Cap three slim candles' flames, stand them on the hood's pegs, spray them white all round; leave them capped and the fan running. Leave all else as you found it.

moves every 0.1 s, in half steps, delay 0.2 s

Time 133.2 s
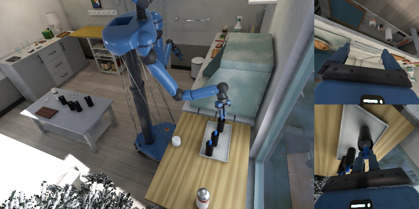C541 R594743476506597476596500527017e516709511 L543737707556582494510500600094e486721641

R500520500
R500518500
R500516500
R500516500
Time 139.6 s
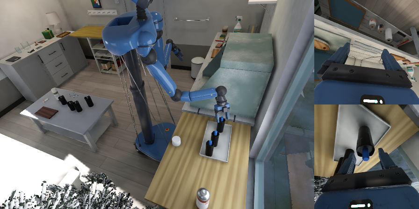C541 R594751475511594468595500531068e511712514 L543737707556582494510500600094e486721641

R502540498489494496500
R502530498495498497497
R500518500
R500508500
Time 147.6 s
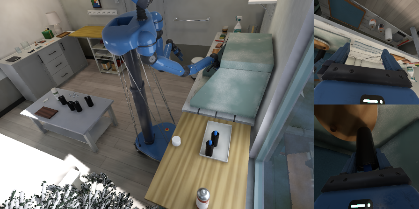C541 R624740611540590517461500592054e532688560 L543737707556582494510500600094e486721641

hold
hold
R503508504
R507518505502498500500
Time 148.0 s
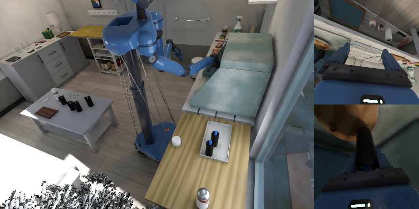C541 R624740611540590517461500592054e532688560 L543737707556582494510500600094e486721641

R505522503
R502522500
R500520500
R500518498
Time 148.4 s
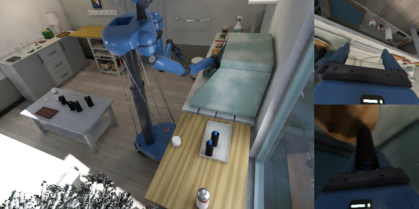C541 R625744612540590518460500592054e533687560 L543737707556582494510500600094e486721641

R498516500
R498512500
R500506500
hold
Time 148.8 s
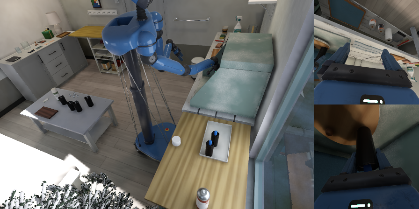C541 R625748612540590518460500592054e533686560 L543737707556582494510500600094e486721641

hold
hold
hold
hold
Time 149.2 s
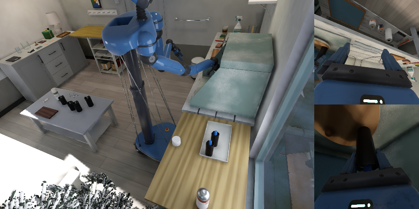C541 R625748611540590518460500592054e533686560 L543737707556582494510500600094e486721641

hold
hold
hold
hold
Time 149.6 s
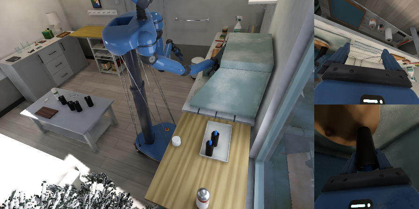C541 R625748611540590518460500592054e533686560 L543737707556582494510500600094e486721641

hold
hold
hold
hold
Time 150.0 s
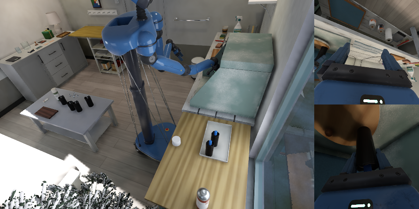C541 R625748611540590518460500592054e533686560 L543737707556582494510500600094e486721641

hold
R498504500500500500514
hold
hold
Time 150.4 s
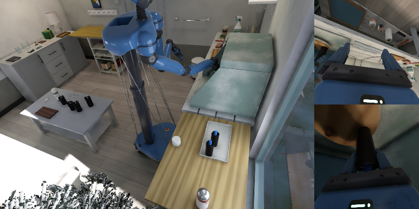C541 R625748611540590518460500592054e533686560 L543737707556582494510500600094e486721641

hold
hold
hold
R496494499
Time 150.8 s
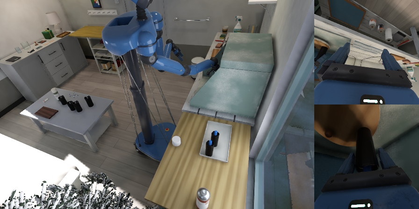C541 R625749612540590518460500592068e533686560 L543737707556582494510500600094e486721641

R487484494
R471474484
R451464472500504500500
R435458462500506500500
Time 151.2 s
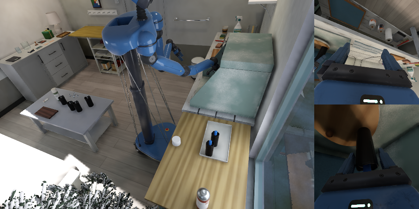C541 R624747611540590518460500592068e532688560 L543737707556582494510500600094e486721641

R424460454500508498500
R418462446500508498500
R416464443498510498500
R417464440498510500500
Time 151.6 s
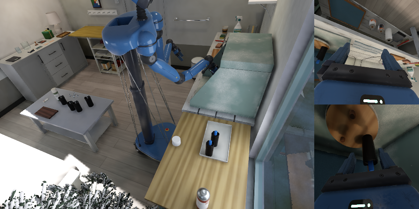C541 R608738602542589516464500593068e516705551 L543737707556582494510500600094e486721641

R417466440500510500500
R417468439500510498500
R419470436498510498500
R420470434498512500503
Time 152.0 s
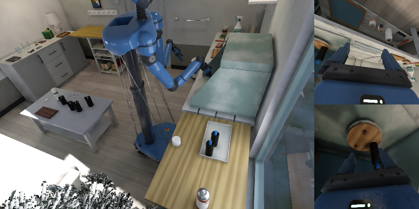C541 R592731591544589513470500595068e505712545 L543737707556582494510500600094e486721641

R424470431500512500500
R427472427500510498500
R432476420498510498500
R441480412498512498500
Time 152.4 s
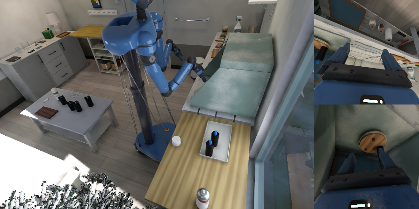C541 R573723574546588509479501598068e489719534 L543737707556582494510500600094e486721641

R454486404498510498500
R467492398498506500500
R485498393
R499504393498500502500
